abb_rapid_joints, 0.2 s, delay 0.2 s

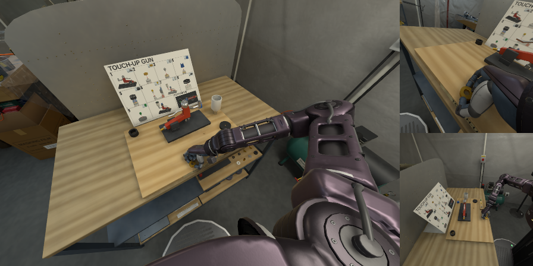R joints 83 58 -118 125 54 -23 54, 373 -71 866, -25 34 -91, 80 60 0, 15, tips 14 19 90, 15 56 92, 5 37 62, -8 34 55, -18 33 50. Torso joints 664. Base. Camera 123 -26 1380, 61 -20 -77, -31 -95 0
MoveAbsJ [83.5,58.0,-117.5,124.9,54.1,-22.8,54.5], vmax, fine, tool0;
g_MoveTo 14.5;
Set_thumb [14.5,19.2,90.4];
Set_index [14.7,55.8,91.6];
Set_middle [5.5,36.7,62.0];
Set_ring [-8.4,33.7,55.3];
Set_little [-18.2,32.9,50.1];
Set_torso [663.6];
Set_base [0.0,0.0,0.0];

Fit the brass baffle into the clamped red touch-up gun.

MoveAbsJ [83.3,57.9,-117.5,124.7,54.0,-22.6,54.5], vmax, fine, tool0;
g_MoveTo 0.0;
Set_thumb [14.2,24.8,89.4];
Set_index [15.3,50.1,89.6];
Set_middle [5.5,36.8,57.3];
Set_ring [-8.3,33.8,52.0];
Set_little [-16.7,32.9,46.7];
Set_base [0.2,-0.1,0.0];
